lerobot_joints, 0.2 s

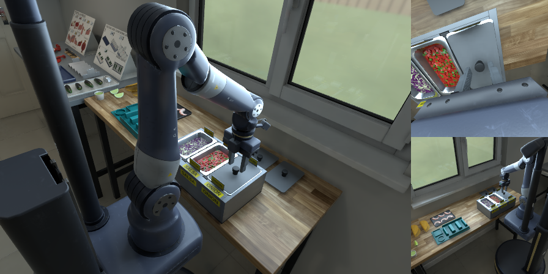R joints 5 12 112 0 56 -5, 366 -27 1013, 0 -1 -100, 1 -100 1, 40. Torso joints 531. Base. Camera -154 -382 1565, 58 57 -59, 73 -68 6
{"j1.pos": 4.8, "j2.pos": 11.8, "j3.pos": 112.0, "j4.pos": -0.4, "j5.pos": 56.4, "j6.pos": -5.0, "grip.pos": 36, "t1.pos": 530.7, "forward.pos": 0.0, "left.pos": 0.0, "turn_left.pos": 0.0}

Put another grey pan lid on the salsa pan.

{"j1.pos": 6.4, "j2.pos": 15.5, "j3.pos": 103.1, "j4.pos": -0.4, "j5.pos": 61.7, "j6.pos": -6.6, "grip.pos": 42, "t1.pos": 530.7, "forward.pos": 0.0, "left.pos": -0.1, "turn_left.pos": 0.0}
